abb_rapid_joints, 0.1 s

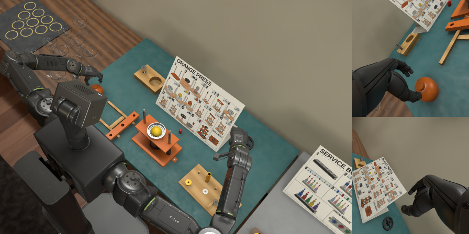R joints 69 87 -64 112 106 -34 -18, 542 -316 376, 34 24 -91, 75 52 42, 19, tips 12 18 104, 13 61 105, 5 36 62, -8 33 56, -18 33 50. L joints 80 86 -119 93 119 -16 -43, 448 463 90, 0 0 -100, -92 38 0, 49, tips 13 -8 105, 20 -70 106, 6 -70 105, -8 -33 55, -18 -33 50. Torso joints 798. Base. Camera -141 -567 1622, 41 32 -85, 68 -73 5
T_ROB_R: MoveAbsJ [69.1,86.5,-64.0,111.8,106.1,-33.8,-18.0], vmax, fine, tool0;
T_ROB_R: g_MoveTo 18.8;
T_ROB_R: Set_thumb [12.4,17.5,104.1];
T_ROB_R: Set_index [12.7,61.5,105.4];
T_ROB_R: Set_middle [5.0,36.3,62.2];
T_ROB_R: Set_ring [-8.4,33.4,55.6];
T_ROB_R: Set_little [-18.0,32.9,50.0];
T_ROB_L: MoveAbsJ [80.0,85.8,-119.1,92.7,118.8,-16.0,-42.5], vmax, fine, tool0;
T_ROB_L: g_MoveTo 49.0;
T_ROB_L: Set_thumb [13.0,-8.4,104.6];
T_ROB_L: Set_index [20.3,-70.2,105.6];
T_ROB_L: Set_middle [5.6,-69.8,105.5];
T_ROB_L: Set_ring [-8.2,-33.2,55.2];
T_ROB_L: Set_little [-18.2,-33.0,49.7];
Set_torso [798.2];
Set_base [0.0,0.0,0.0];

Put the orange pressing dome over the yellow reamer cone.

T_ROB_R: Set_thumb [12.5,17.4,104.2];
T_ROB_R: Set_index [12.7,61.2,105.3];
T_ROB_R: Set_middle [4.9,36.6,61.8];
T_ROB_R: Set_ring [-8.5,33.4,55.0];
T_ROB_R: Set_little [-17.8,32.9,50.1];
T_ROB_L: MoveAbsJ [78.2,84.6,-118.8,91.5,122.1,-14.7,-45.5], vmax, fine, tool0;
T_ROB_L: g_MoveTo 43.2;
T_ROB_L: Set_thumb [13.1,-12.4,104.6];
T_ROB_L: Set_index [20.3,-67.2,105.6];
T_ROB_L: Set_middle [5.6,-65.8,105.5];
T_ROB_L: Set_ring [-8.2,-33.3,55.3];
T_ROB_L: Set_little [-18.1,-33.0,49.8];
Set_base [0.0,0.1,0.0];
